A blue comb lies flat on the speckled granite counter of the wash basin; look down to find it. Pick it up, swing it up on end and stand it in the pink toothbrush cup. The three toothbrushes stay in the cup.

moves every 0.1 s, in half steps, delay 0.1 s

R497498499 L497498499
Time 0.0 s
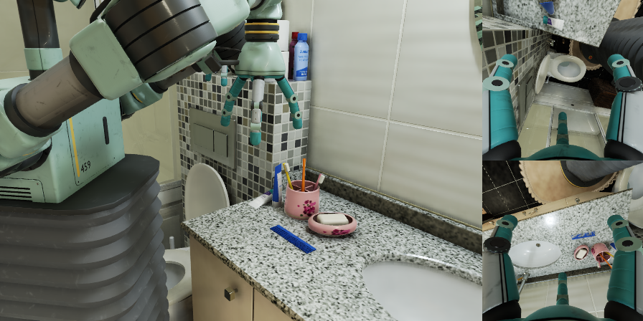C518 R508537408500600500513500599142t500418647i571541647m429541647e477496347 L490527519500600500487500401142t500582647i571459647m429459647e492498456

R497494499 L497492499
R497482499e501486502 L497480499e502488499
R497462499e501468502 L497462499e502470499
R496442500e499448503 L497442499e500450500
R494430499e498438504 L496430498e497438499
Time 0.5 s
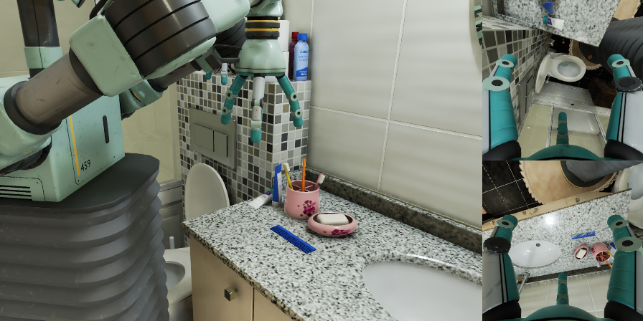C518 R508535408500600500513500599142t500418647i571541647m429541647e477495348 L490525519500600500487500401142t500582647i571459647m429459647e492496456

R494432499e499438503 L496432498e499440498
R496434498e499440503 L497434499e500442500
R497438499e502444503 L497440499e502446499
R499442498e504446502 L497444499e504448500
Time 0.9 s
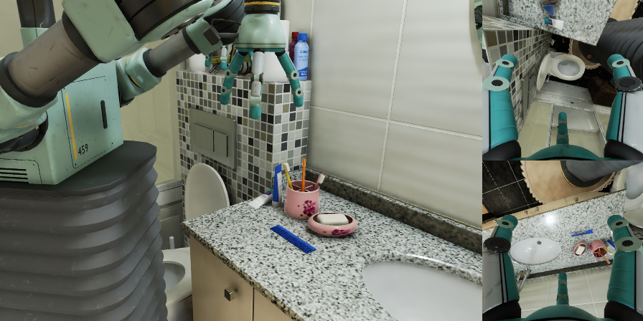C518 R508525408500600500513500599142t500418647i571541647m429541647e477485348 L490515519500600500487500401142t500582647i571459647m429459647e491486456

R497442499e504444502 L497442499e504448500
R497442499e503444501 L497440499e504448500
R497448499e504450500 L497446499e506452498
R497464499e506464498 L497462499e508468497
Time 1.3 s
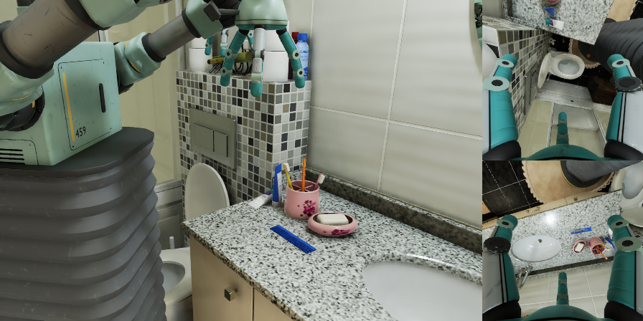C518 R508516408500600500513500599142t500418647i571541647m429541647e477476348 L490506519500600500487500401142t500582647i571459647m429459647e491477456

R497480499
hold
hold
hold
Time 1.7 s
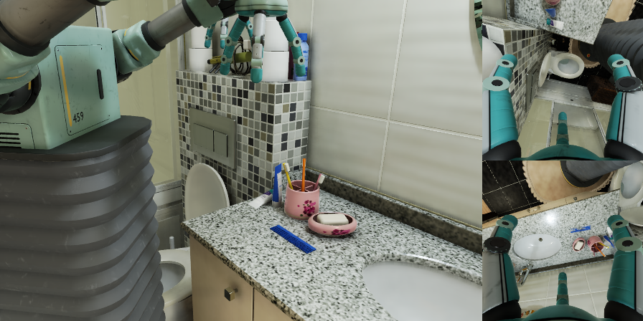C518 R508512408500600500513500599142t500418647i571541647m429541647e477471347 L490502519500600500487500401142t500582647i571459647m429459647e492473456

hold
L494496499
Lt500499500i499501500m501501500
L505500497503502501500t500491500i492505500m508505500
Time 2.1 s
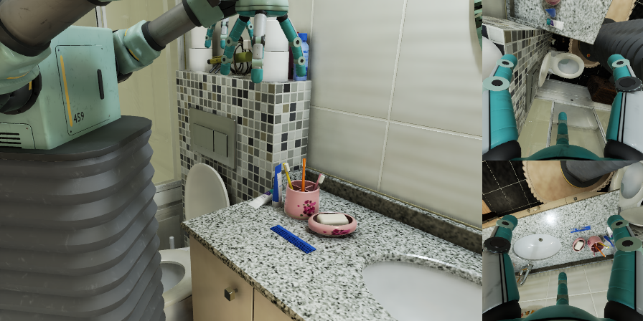C518 R508512408500600500513500599142t500418647i571541647m429541647e477471347 L490502519500600500487500401142t500582647i571459647m429459647e492473456

L520506494507504503500t500488500i490506500m510506500
L543514489510508505500t500489500i490505500m510505500
L565524483517514508500t500492500i491505500m510505500
L589534477524518511500t500494500i490505500m510505500
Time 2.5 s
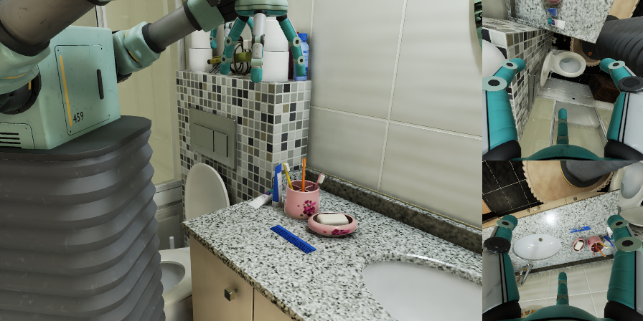C518 R508512408500600500513500599142t500418647i571541647m429541647e477471348 L494503518498600503485503401123t500570647i560465647m440465647e493475455

L608544469529524512500t500495500i490506500m510506500
L621554463533528515500t500495500i491506500m509506500
L625560458535530514500t500493500i490506500m510506500
L625566454535532514500t500492500i490506500m510506500
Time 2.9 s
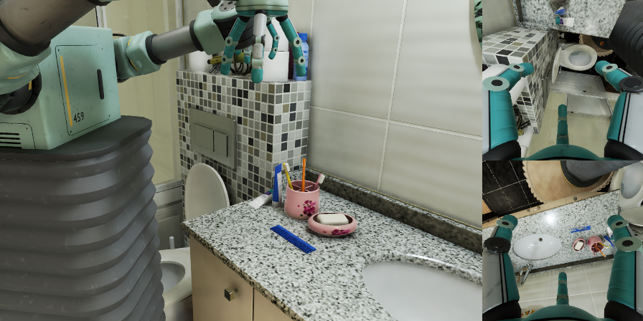C518 R509512408500600500513500599142t500418647i571541647m429541647e477471348 L510510514492598519473516405101t500563647i549472647m451472647e497490450

L623568451535534511500t500492500i490506500m510506500
L616574448535536511500t500492500i490506500m510506500
L611576444536538508500t500492500i489506500m510506500
L602582440535540506500t500491500i490505500m509505500
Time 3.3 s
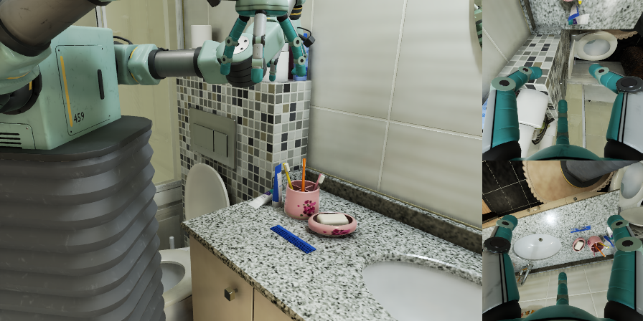C518 R508512408500600500513500599142t500418647i571541647m429541647e477471347 L530520508491592539455531416076t500553647i537479647m463479647e499510446

L594584436534542505500t500489500i495503500m505503500e487618499
L583590433530544502500t500488500i497502500m504502500e481614496
L574592430529544501500t500488500
L561596428525546498500t500493498i489507496m512507496
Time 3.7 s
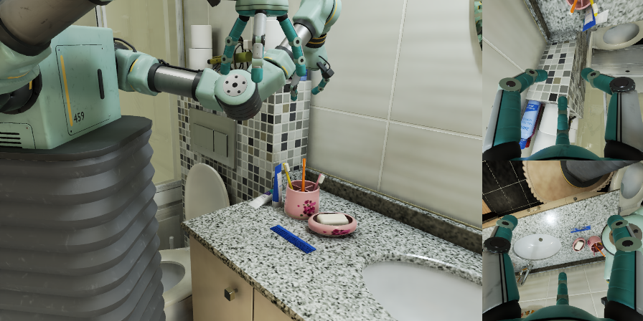C518 R508512408500600500513500599142t500418647i571541647m429541647e477471347 L545533499498583556438543435057t500540647i530483647m470483647e497528446

L549600424523548495500t500496500i499500500m501500500
L533604422517550494500t500499500i501499500
L518610420515550493500
L502614418507552493500
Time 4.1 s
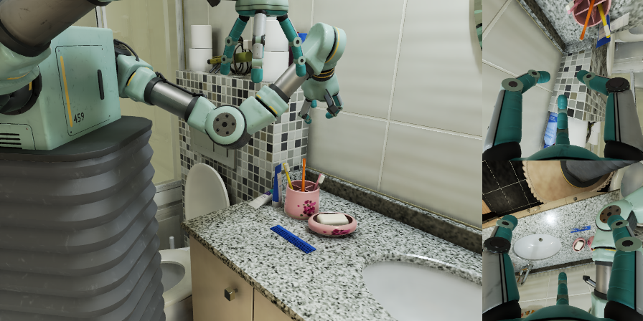C518 R508512408500600500513500599142t500418647i571541647m429541647e477471347 L553548488515575564425551457049t500534647i528484646m473484647e492547446

L485618417502552492500
L470618419493552493500m499500500
L455618425486548492500
L445616433478546495500
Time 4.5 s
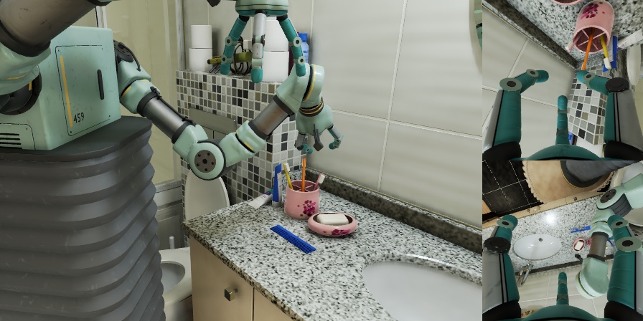C518 R508512408500600500513500599142t500418647i571541647m429541647e477471348 L553567475534574558419554479051t500534647i529483646m471483647e481567449

L436614441470542498500
L434608452465538501500
L433602462460536504500
L436594474458532508500
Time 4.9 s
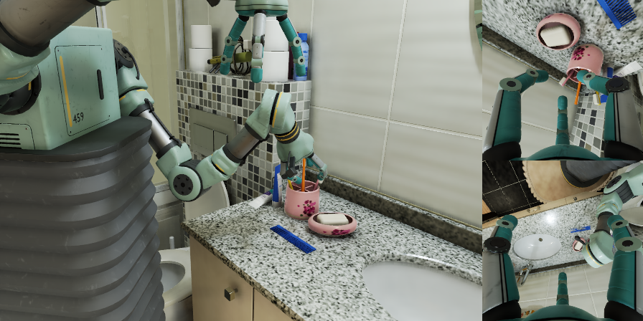C518 R508512408500600500513500599142t500418647i571541647m429541647e477471348 L544585465546580538416553490052t500534647i529483646m471483647e468583454

L438588485455528512500
L444580493455524515500
L451574501454520517500
L458568508453518520500
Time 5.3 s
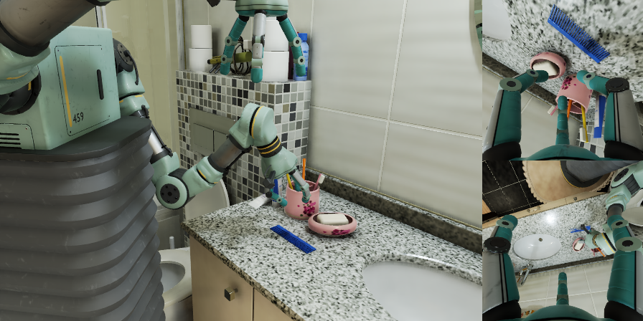C518 R508512408500600500513500599142t500418647i571541647m429541647e477471348 L535599462545589511412546491052t500534647i529483646m471483647e457592461

L464564514453516520500e479516542
L470556517456514521500e488512548
L477550519459512521500
L484540520465510520500
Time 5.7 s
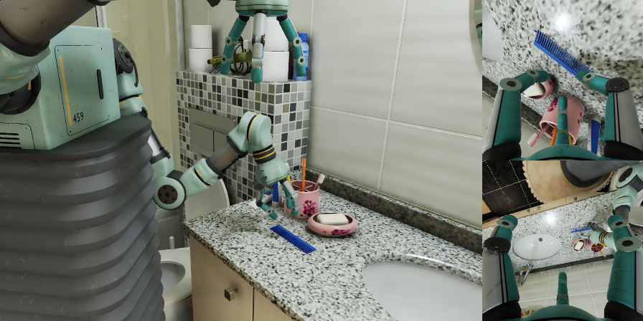C518 R508512408500600500513500599142t500418647i571541647m429541647e477471348 L530609463535593486407534489052t500534647i529483646m471483647e452596468

L487532517470510517500
L491524515476508515500
L493518511483506511500
L495510510488504507500
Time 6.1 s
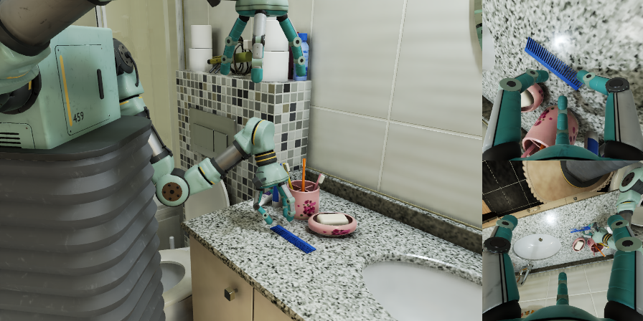C518 R508512408500600500513500599142t500418647i571541647m429541647e477471348 L528615465526592470403524489052t500534647i529483646m471483647e452596473

hold
hold
hold
hold
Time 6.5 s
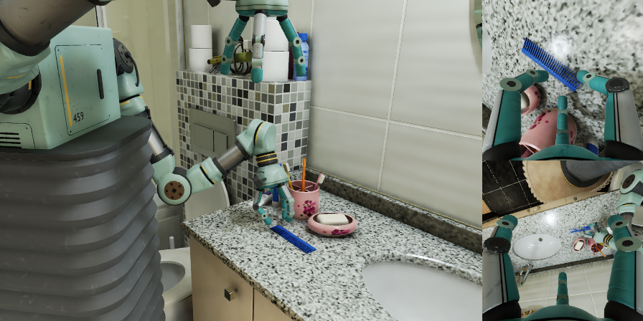C518 R508512408500600500513500599142t500418647i571541647m429541647e477471348 L527616466523591466403521490052t500534647i529483646m471483647e453596475

hold
hold
L497496499
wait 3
L496506498
L498516497
L498522497500502500500
L498522497t500496500i497502500m504502500
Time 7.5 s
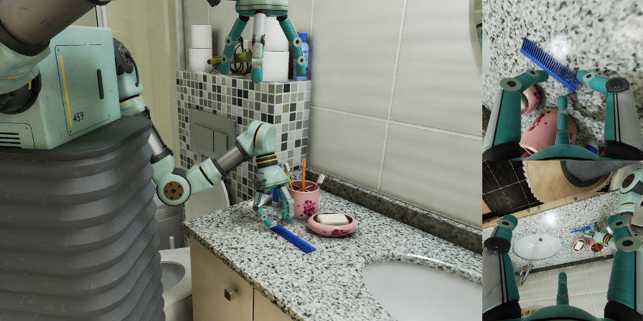C518 R508512408500600500513500599142t500418647i571541647m429541647e477471348 L527617466523591466403521490052t500534647i529483646m471483647e453596474

L499518498t500495500i496502500m505503500
L499514498t500495500i496502500
Lt500495500i496502500m505503500
L498504501t500495500i496502500m505503500
